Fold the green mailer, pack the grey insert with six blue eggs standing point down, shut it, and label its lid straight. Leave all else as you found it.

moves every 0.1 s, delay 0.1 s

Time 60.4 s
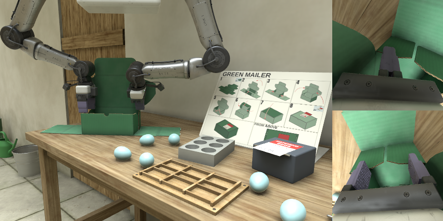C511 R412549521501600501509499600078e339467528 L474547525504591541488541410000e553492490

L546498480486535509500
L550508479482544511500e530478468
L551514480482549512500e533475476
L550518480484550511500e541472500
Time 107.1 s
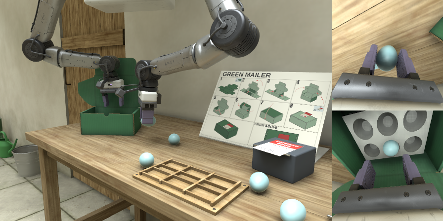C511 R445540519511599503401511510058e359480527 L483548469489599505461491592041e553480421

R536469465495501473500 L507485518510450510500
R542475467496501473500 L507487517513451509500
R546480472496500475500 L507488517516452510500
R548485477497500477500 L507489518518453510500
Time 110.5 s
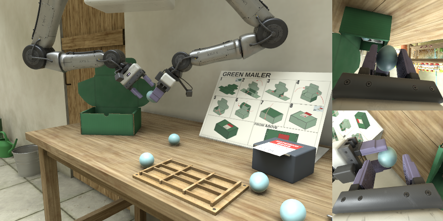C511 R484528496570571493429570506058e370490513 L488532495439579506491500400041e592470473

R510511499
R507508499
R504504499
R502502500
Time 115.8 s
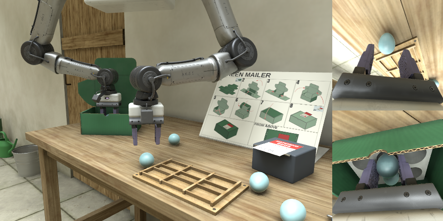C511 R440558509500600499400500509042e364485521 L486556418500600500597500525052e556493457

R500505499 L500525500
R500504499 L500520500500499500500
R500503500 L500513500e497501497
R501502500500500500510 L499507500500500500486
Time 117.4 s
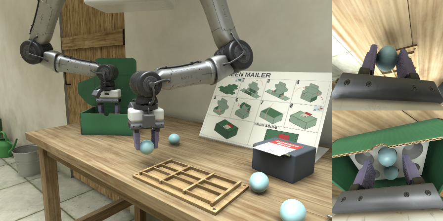C511 R441546509504600499401504510059e361483522 L486553422496600498598504522041e558492458

R525455496499500482500 L503475540495530511500
R538456492498500472500 L504479552494539515500e546475507
R548463487497500469500 L506481557493542516500e546471504
R553471483497500469500 L506482559492543516500e541471503
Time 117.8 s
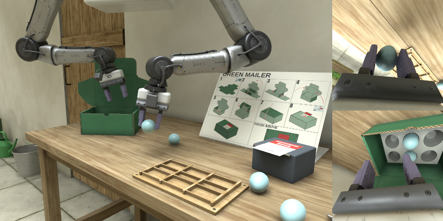C511 R458529504542591496410542509059e358481521 L488543444473596497590524464041e577483461

R556479480497500472500 L506483560490543515500
R552485479498500476500 L505484560487542515500
R540491484499500482500 L506487560484541514500
R526494489499500488500 L506489561481539513500
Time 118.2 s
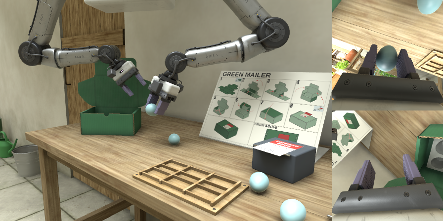C511 R476523497566575494426567507059e365487515 L491537467455589501552527419041e589472464

R513497495499500494500 L505489561479538513500
L503489557480536513500
L498492545484529510500
L492495531489520506500e496505503
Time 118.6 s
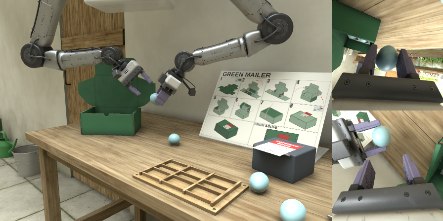C511 R480522496570571493430571507059e367488513 L492533491441580504500505400041e594468470

L489497517495510503500
L491499506499504501500
L495500501
L498500499500500500500
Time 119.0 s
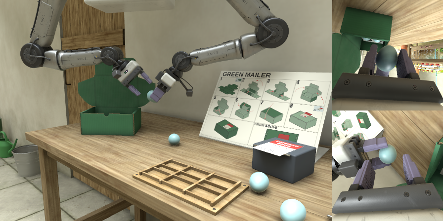C511 R480522496570571493429571507059e367488513 L488532496439579506490500400041e591471470

hold
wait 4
L501501499
hold
L500500500
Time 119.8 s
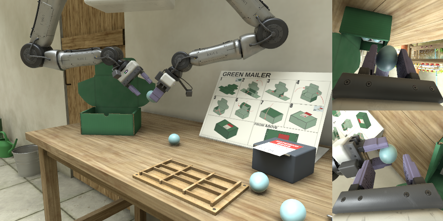C511 R480523496570571493429570507059e367488513 L488533495439579506490500400041e591471470

hold
hold
R503503500
R506507499
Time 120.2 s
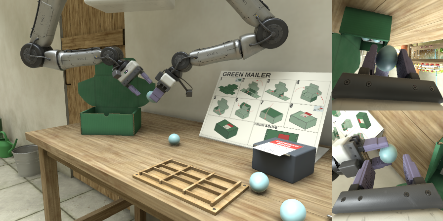C511 R480523496570571493429570507059e367489513 L488532495439579506490500400041e591471470

R510511499
R512513499
R512513499500500501500
R511512499
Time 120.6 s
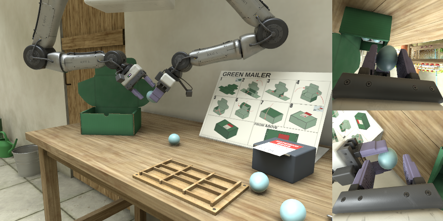C511 R485528495570571493429570507059e372491512 L488532495439579506490500400041e591471470

R508508499
R504504499
R501502500
hold
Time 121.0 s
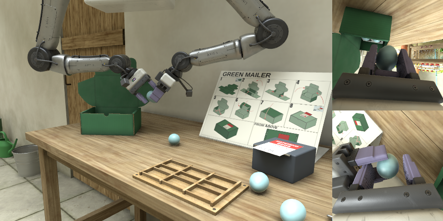C511 R487531495569572493429570507059e374492512 L488532495439579506490500400041e591471470

hold
R500500500500500500480
hold
hold
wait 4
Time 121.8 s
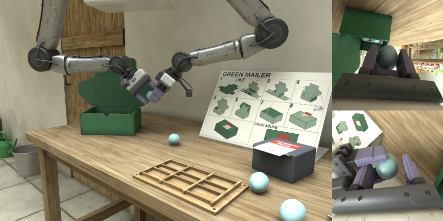C511 R487531495569572493429570507050e374492512 L488532495439579506490500400041e591471470

hold
hold
R500500500500500500495
hold
hold
L500500500500500500515
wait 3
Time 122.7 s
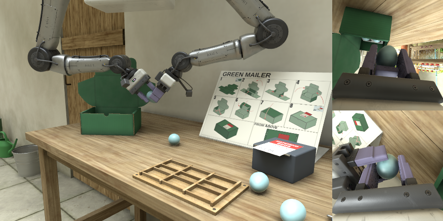C511 R487531495570572493429570507042e374492512 L488533495439579506490500400047e591471470

hold
hold
R498498500 L504497499
R494494501 L509492499
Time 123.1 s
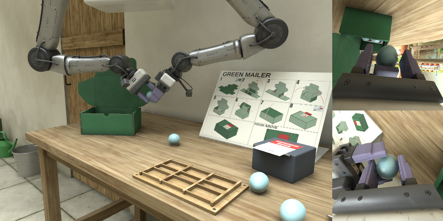C511 R486530495570572493429570507042e374492512 L489532495439579506490500400056e592470470

R486492504501500503500 L516488497501497499496
R476492509501500509500e487492512 L522486494504493497500
R465497517501500517500 L523492489509484493500
R457505524502500523500 L519504483515473489500
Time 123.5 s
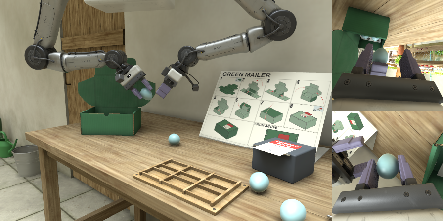C511 R477528499559580494420560507042e369489517 L497527492443582504503507400053e598462470

R451510527503500525500 L513515479518464485500
R447512527503499523500 L511521476519460483500
R446513527504499521500 L511525476517457482500e489514511
R446514526504500518500 L511527475514456480500
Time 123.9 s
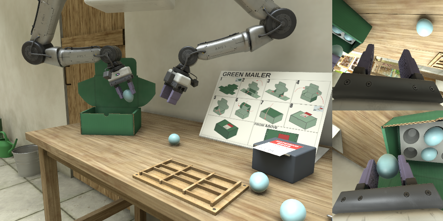C511 R455533511529596499405529509042e361482524 L503536482463593500561524424052e596465474

R447513525503500517500 L511528476510456479500
R447513525503499516500 L510528478507457479500
R455515522503499514500 L510524482506464482500
R466519516502500511500 L507517487504474487500
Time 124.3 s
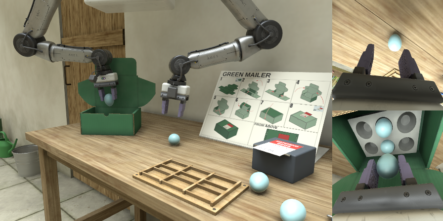C511 R433539522507600504401506509042e351474528 L507547473493600499597507477052e587474483

R480519509501500507500 L505509492502485492500
R490516504 L502504498
R497510501 L500501500
hold
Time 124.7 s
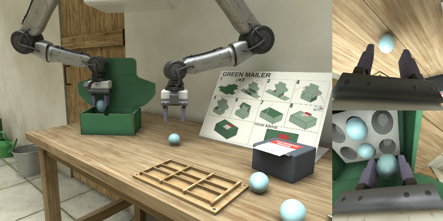C511 R427545524500600505400500509042e350473528 L508550471500600500600500491052e584476485

hold
hold
R500504500 L500504498
R500509500 L500510496
R500516500 L500518494e495505494
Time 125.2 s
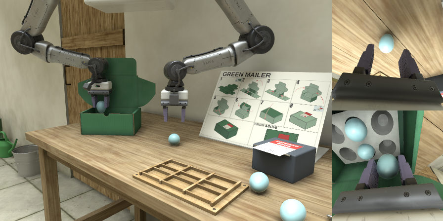C511 R427547524500600505400500509042e350473528 L508551470500600500600500490052e583477484

R500521500 L499524494e493507493
R500523500 L499525495
R500521500 L500524498
R500517501 L500519499
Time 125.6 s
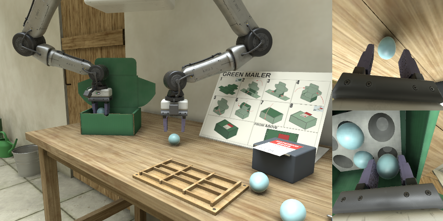C511 R427556524500600505400500509042e353476526 L508561468500600500600500490052e580480483

R500513500 L500514500
R500508500 L500509500
R500504500500500500510 L500505501500500500486
R500502500500500500505 L500502500
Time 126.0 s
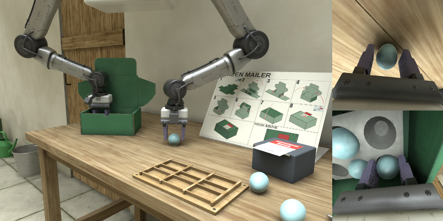C511 R427561524501600505400500509042e355477526 L508567468500600500600500490052e578481483

hold
hold
hold
hold
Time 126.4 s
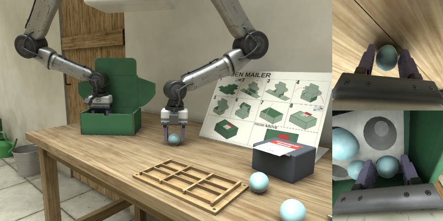C511 R427561524501600505400500509047e355477526 L508567468500600500600500491041e578481483

R500499500 L500499500
R500496500 L500493500
R500492500500500500511 L500485501500500500496
R500485501 L500474501500502501500
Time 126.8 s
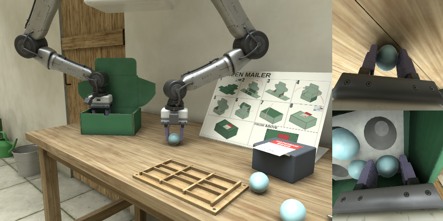C511 R427560524501600505400500509047e354477526 L508565468500600500600500491041e579480483

R500476500 L498466503499505502500
R502468498500500499500 L495464508497515507500
R506463496500500497500 L490467515496526513500e522482487
R516463489499500492500 L487471522494537518500e523480481
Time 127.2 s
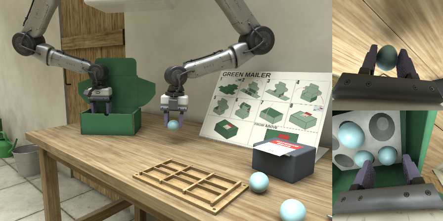C511 R428548524502600505400501509058e350473527 L506551471492600498596507474040e587474481

R525466479497501486500 L485473525492544521500
R534470471496501481500 L484476528489546522500
R540473468495500478500 L484479529486545521500
R544476469495500477500 L485482529482544519500
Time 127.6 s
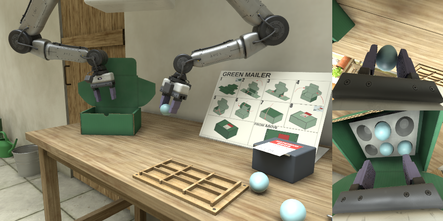C511 R440534514524597500403524509058e349473524 L500540482461592500556523420040e594467473

R546480473496501478500 L484484528479542518500
R550485477498501480500 L482488524482535515500
R552488480498500482500 L481491518487525510500
R551490482498500483500 L483495509492514506500
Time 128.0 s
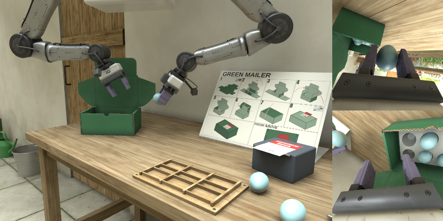C511 R460526503553585495416553508058e357482518 L493533493441581505499505400040e593468471

R546492485499500484500 L487498504
R535494489499500488500 L493500502
R522496492499500492500
R510499497
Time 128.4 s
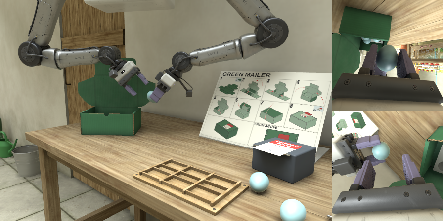C511 R479523496570571493429570507058e366488513 L488533495439579506491500400040e591471471

R503500499
hold
hold
hold
R502503500
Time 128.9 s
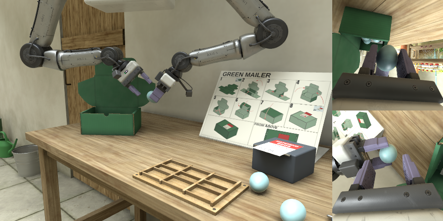C511 R480523496570571493430571507058e367488513 L488533495439579506491500400040e591471471

R506507500
R510511499
R513513499500500501500
R512513499
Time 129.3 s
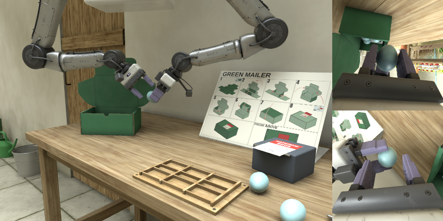C511 R483527496570571493429570507058e371490512 L488533495439579506491500400040e591471471

R511512500
R507508500
R504504500
hold
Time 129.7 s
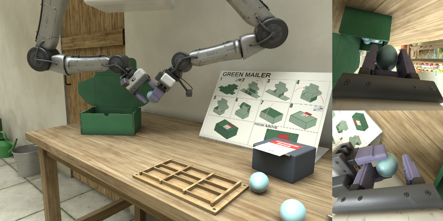C511 R487531495570572493429570507058e374492512 L488533495439579506491500400040e591471471

hold
R500500500500500500481
hold
hold
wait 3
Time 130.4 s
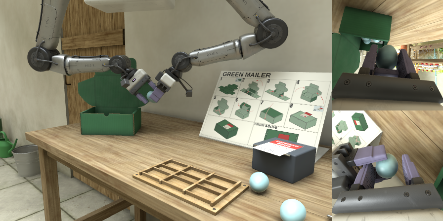C511 R487531495570571493429570507043e374492512 L488533495439579506491500400041e591471471

hold
R500501500500500500495
hold
hold
L500499500500500500515
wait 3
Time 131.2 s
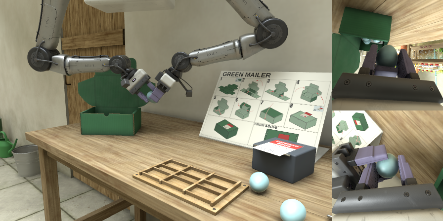C511 R487531495570571493429570507042e374492512 L488533495439579506491500400040e591471471

hold
hold
R499498500 L501499499
R495495500 L506495499
